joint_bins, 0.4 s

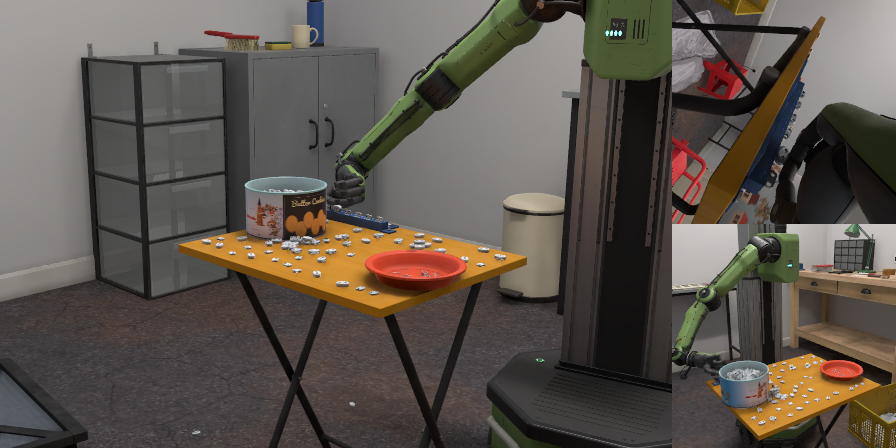R joints -25 51 33 87 -41, 265 -575 39, 96 -24 -11, 24 97 1, 0, tips 17 40 106, 20 51 108, 6 44 67, -10 41 59. Torso joints 559. Base. Camera 1846 372 444, -84 -49 -24, -51 86 1

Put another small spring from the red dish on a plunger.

126 130 131 130 130 0 128 128 128 128 128 128 128 128 128 128 128 128 128 128 128 128
